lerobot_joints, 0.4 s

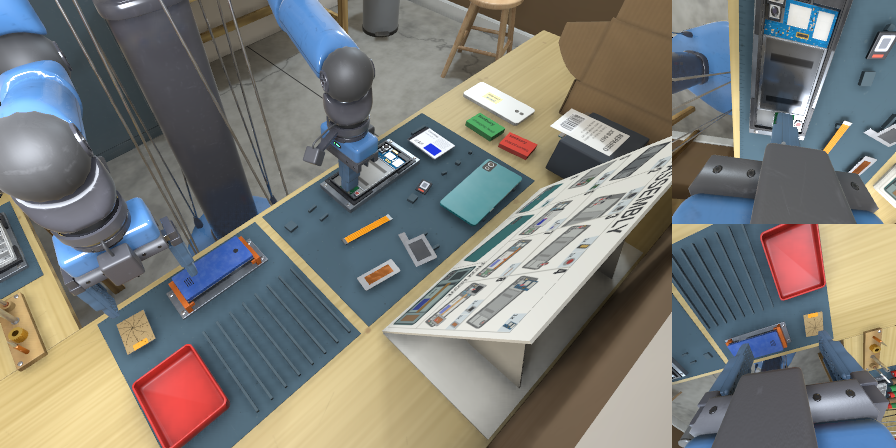R joints -1 3 106 0 -109 1, 446 -206 136, 0 0 -100, 0 -100 0, 94. L joints -11 -10 100 0 -90 108, 368 159 30, 0 0 -100, 99 13 0, 0. Torso joints 810. Base. Camera 795 -123 581, -52 30 -80, 55 84 -4
{"right_j1.pos": -1.5, "right_j2.pos": 2.9, "right_j3.pos": 105.9, "right_j4.pos": 0.0, "right_j5.pos": -108.8, "right_j6.pos": 1.5, "right_grip.pos": 100, "left_j1.pos": -10.9, "left_j2.pos": -9.6, "left_j3.pos": 100.1, "left_j4.pos": 0.2, "left_j5.pos": -90.3, "left_j6.pos": 108.3, "left_grip.pos": 0, "t1.pos": 809.5, "forward.pos": 0.0, "left.pos": 0.0, "turn_left.pos": 0.0}

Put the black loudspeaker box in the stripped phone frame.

{"right_j1.pos": -1.5, "right_j2.pos": 3.0, "right_j3.pos": 105.9, "right_j4.pos": 0.0, "right_j5.pos": -108.9, "right_j6.pos": 1.5, "right_grip.pos": 100, "left_j1.pos": -6.3, "left_j2.pos": -4.9, "left_j3.pos": 100.3, "left_j4.pos": -5.5, "left_j5.pos": -97.9, "left_j6.pos": 106.7, "left_grip.pos": 33, "t1.pos": 809.8, "forward.pos": 0.3, "left.pos": 0.0, "turn_left.pos": 0.0}
